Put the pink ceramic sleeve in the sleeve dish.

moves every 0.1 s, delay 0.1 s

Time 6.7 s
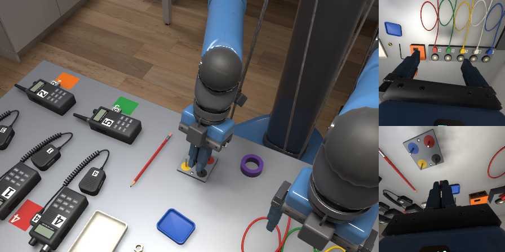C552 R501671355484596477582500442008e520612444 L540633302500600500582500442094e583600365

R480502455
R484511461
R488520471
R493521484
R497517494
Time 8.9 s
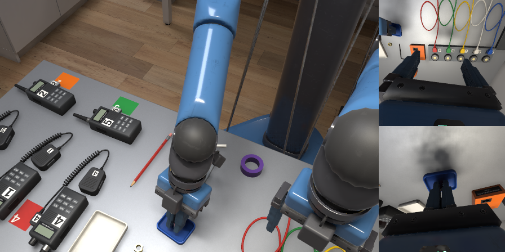C552 R492688334484596477582500442008e514599419 L540633302500600500582500442094e582600365

hold
hold
hold
R501499500
R501494501
R502488503
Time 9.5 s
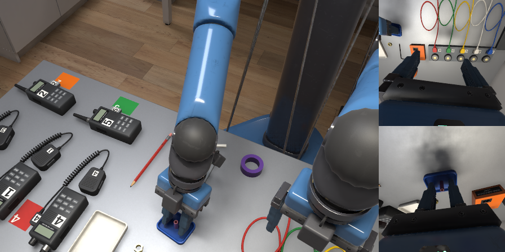C552 R492687334484596477582500442030e515600420 L540633302500600500582500442094e582600365

R504478505
R505470507
R506467508
R506469507
R504476505
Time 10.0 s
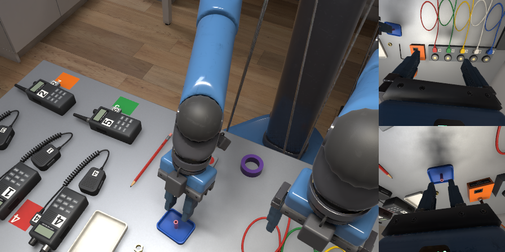C552 R495673337484596477582500442030e517606429 L540633302500600500582500442094e583600365

R502484504
R501492502
hold
hold
hold
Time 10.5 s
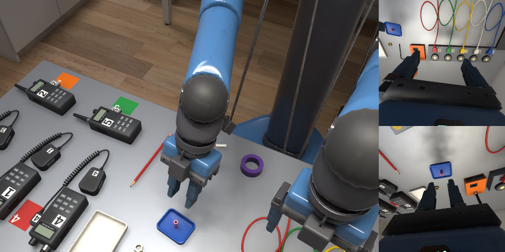C552 R495667338484596477582500442030e517607431 L540633302500600500582500442094e582600365

hold
hold
hold
hold
hold
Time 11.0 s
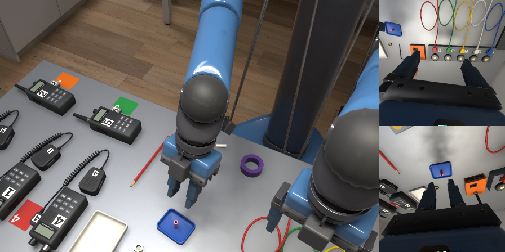C552 R495667338484596477582500442030e517607431 L540633302500600500582500442094e582600365

hold
hold
hold
hold
hold
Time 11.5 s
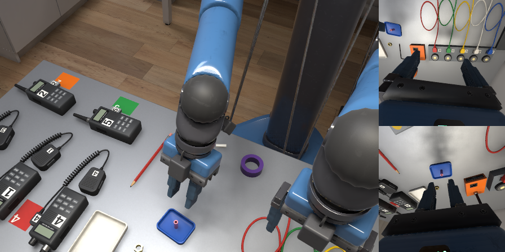C552 R495667338484596477582500442030e517607431 L540633302500600500582500442094e582600365

done
